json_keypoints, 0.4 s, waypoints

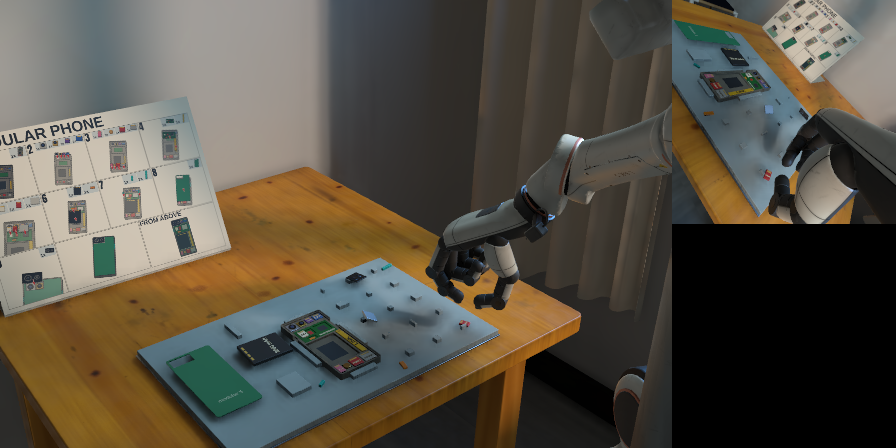R 464 33 793, 0 0 -100, 80 60 0, 5, tips 24 48 155, 25 86 157, 9 62 105, -14 57 94, -30 56 85. Camera -494 671 1511, 82 -35 -45, -39 -92 0
{"arm": {"points": [464.1, 33.7, 913.2, 454.1, 26.0, 793.2, 474.2, 41.0, 793.2], "thumb": [24.1, 47.5, 155.0], "index": [25.0, 85.8, 157.1], "middle": [9.2, 62.1, 104.6], "ring": [-13.8, 57.2, 93.9], "little": [-30.3, 55.7, 85.0]}}

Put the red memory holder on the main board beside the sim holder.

{"arm": {"points": [455.3, 44.9, 879.2, 445.2, 37.3, 759.2, 465.4, 52.2, 759.2], "thumb": [24.0, 47.4, 155.1], "index": [24.9, 85.5, 157.0], "middle": [9.1, 62.3, 105.0], "ring": [-13.9, 57.3, 93.7], "little": [-30.1, 55.7, 85.0]}}
